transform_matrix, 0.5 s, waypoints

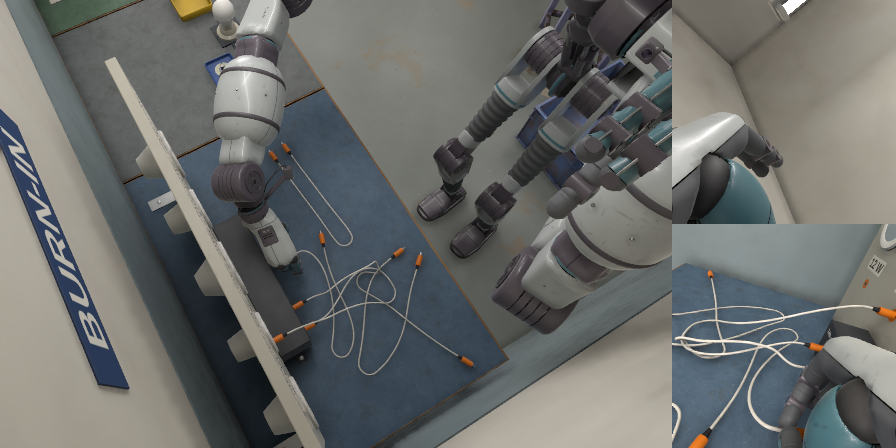R 748 -50 842, -21 8 -97, 35 94 0, 0, tips 23 50 133, 28 68 136, 9 56 79. L 641 270 1645, 96 -6 -27, -27 2 -96, 119, tips 21 14 152, 30 -130 154, 6 -130 154. Base. Camera 912 284 2021, -23 -27 -94, -79 62 2
right matrix: -0.912 0.352 -0.210 0.748 0.342 0.936 0.084 -0.050 0.226 0.005 -0.974 0.842; gripper: 0.000; thumb: 0.023 0.050 0.133; index: 0.028 0.068 0.136; middle: 0.009 0.056 0.079
left matrix: -0.064 -0.265 0.962 0.641 -0.998 0.023 -0.060 0.270 -0.006 -0.964 -0.266 1.645; gripper: 0.119; thumb: 0.021 0.014 0.152; index: 0.030 -0.130 0.154; middle: 0.006 -0.130 0.154
base: 0.000 0.000 0.000

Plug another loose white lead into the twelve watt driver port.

right matrix: -0.930 0.352 -0.101 0.762 0.349 0.936 0.045 -0.054 0.111 0.007 -0.994 0.845; thumb: 0.028 0.074 0.117; index: 0.033 0.043 0.118
left thumb: 0.021 0.013 0.152
